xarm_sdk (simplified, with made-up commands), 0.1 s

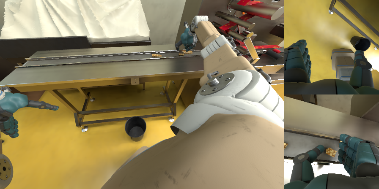R 512 -916 976, 42 -40 -81, -45 -87 19, 50, tips 0 -39 180, 43 36 183, 14 36 183, -14 36 183, -43 36 183. L 657 241 880, 0 0 -100, 0 -100 0, 156, tips 0 97 180, 43 -93 183, 14 -93 183, -14 -93 183, -43 -93 183. Camera 87 -55 1371, 47 -42 -78, -66 -75 0
right.set_servo_cartesian([511.9, -915.5, 976.3, 167.0, -33.2, -20.3])
right.set_gripper_position(271)
right.move_thumb(0.0, -39.2, 180.3)
right.move_index(42.7, 36.4, 183.2)
right.move_middle(14.2, 36.4, 183.2)
right.move_ring(-14.2, 36.4, 183.2)
right.move_little(-42.7, 36.4, 183.2)
left.set_servo_cartesian([657.5, 241.5, 880.4, -179.8, 0.1, 0.0])
left.set_gripper_position(850)
left.move_thumb(0.0, 96.6, 180.2)
left.move_index(42.7, -93.4, 183.4)
left.move_middle(14.2, -93.4, 183.4)
left.move_ring(-14.2, -93.4, 183.4)
left.move_little(-42.7, -93.4, 183.4)

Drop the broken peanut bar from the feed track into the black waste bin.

right.set_servo_cartesian([512.0, -915.6, 971.9, 160.2, -30.1, -7.9])
right.set_gripper_position(270)
right.move_thumb(0.0, -38.8, 180.3)
right.move_index(42.7, 36.5, 183.1)
right.move_middle(14.2, 36.5, 183.1)
right.move_ring(-14.2, 36.5, 183.1)
right.move_little(-42.7, 36.5, 183.1)
left.set_servo_cartesian([657.4, 241.5, 880.3, -179.9, 0.1, 0.0])
